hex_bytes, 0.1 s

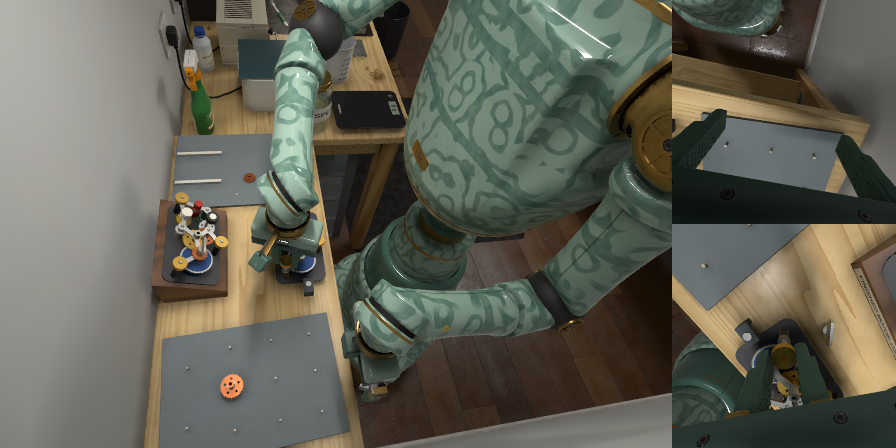R -19 632 323, -1 100 -1, -98 -1 20, 23. L 120 639 148, 0 100 -1, 14 -1 -99, 110. Base. Camera 731, 10 84 54, 99 -12 0

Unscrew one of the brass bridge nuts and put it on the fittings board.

75C8977B17F8806954E27800800800800800800000800800800
